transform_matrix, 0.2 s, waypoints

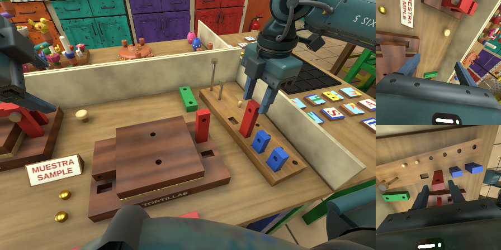R 388 -275 147, 0 0 -100, -99 -13 0, 48. L 455 157 230, 51 -10 -86, 86 8 50, 86. Base. Head -16 46. Camera 107 -23 413, 67 -20 -71, -28 -96 0
right matrix: 0.130 -0.992 0.004 0.388 -0.992 -0.130 -0.003 -0.275 0.004 -0.004 -1.000 0.147; gripper: 0.048
left matrix: -0.018 0.861 0.508 0.455 0.992 0.078 -0.096 0.157 -0.123 0.503 -0.856 0.230; gripper: 0.086
base: 0.000 0.000 0.000
head: -0.283 0.795

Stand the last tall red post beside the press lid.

right matrix: 0.129 -0.992 0.007 0.387 -0.992 -0.129 -0.003 -0.275 0.004 -0.007 -1.000 0.129
